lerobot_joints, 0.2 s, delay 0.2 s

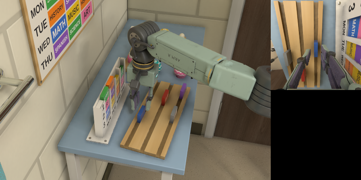R joints -79 105 88 102 75 89 -116, 674 225 70, 0 0 -100, 100 5 0, 29. Torso joints 561. Base. Camera 393 966 757, 30 -72 -62, -92 -39 1
{"j1.pos": -78.7, "j2.pos": 104.6, "j3.pos": 87.8, "j4.pos": 101.6, "j5.pos": 75.3, "j6.pos": 89.2, "j7.pos": -116.0, "grip.pos": 24, "t1.pos": 561.3, "forward.pos": 0.0, "left.pos": 0.0, "turn_left.pos": 0.0}

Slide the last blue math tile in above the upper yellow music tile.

{"j1.pos": -78.5, "j2.pos": 103.3, "j3.pos": 89.6, "j4.pos": 102.2, "j5.pos": 77.0, "j6.pos": 87.7, "j7.pos": -116.5, "grip.pos": 0, "t1.pos": 561.3, "forward.pos": 0.0, "left.pos": 0.0, "turn_left.pos": 0.0}
